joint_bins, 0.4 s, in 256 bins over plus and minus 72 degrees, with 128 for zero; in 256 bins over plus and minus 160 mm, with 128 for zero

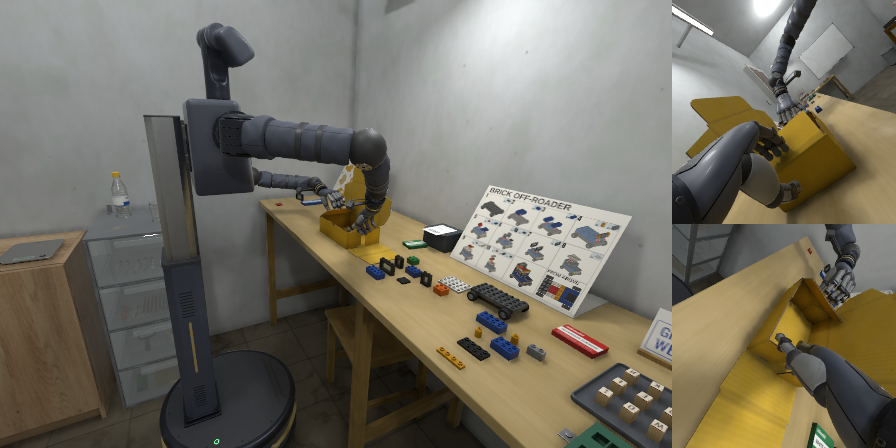R joints 88 45 -118 96 101 -31 -51, 526 -161 56, 22 -13 -97, 5 99 -12, 0, tips 64 96 80, 23 81 105, 5 83 111, -13 79 106, -31 68 91. L joints 31 38 -38 76 123 -65 -93, 522 131 80, 11 -62 -78, -1 78 -62, 45, tips 15 -16 124, 21 -76 125, 4 -77 125, -12 -77 122, -28 -79 109. Torso joints 809. Base. Camera -94 -1082 477, 44 84 -32, 89 -45 3

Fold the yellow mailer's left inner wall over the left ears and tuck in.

128 128 128 128 128 128 128 0 128 128 128 128 127 128 128 129 128 128 128 128 128 128 128 128 126 128 127 128 129 126 120 128 128 128 128 128 128 128 128 128 128 128 128 128 128 128 128 128 128 128
